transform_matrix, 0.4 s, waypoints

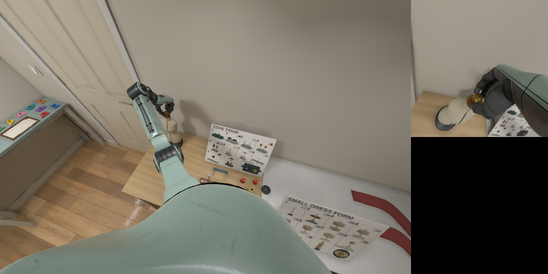R 684 387 352, 0 1 -100, 90 -44 0, 21, tips 18 36 148, 31 77 150, 8 76 150, -13 52 67. Base. Head 12 54. Camera 100 15 983, 57 12 -81, 20 -98 0
matrix: 0.436 0.900 0.000 0.684 0.900 -0.436 0.011 0.387 0.009 -0.005 -1.000 0.352; gripper: 0.021; thumb: 0.018 0.036 0.148; index: 0.031 0.077 0.150; middle: 0.008 0.076 0.150; ring: -0.013 0.052 0.067
base: 0.000 0.000 0.000
head: 0.201 0.948

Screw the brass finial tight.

matrix: 0.663 0.749 0.000 0.685 0.749 -0.663 -0.001 0.387 -0.001 0.000 -1.000 0.352; gripper: 0.020; thumb: 0.019 0.036 0.148; index: 0.031 0.078 0.150
head: 0.202 0.948
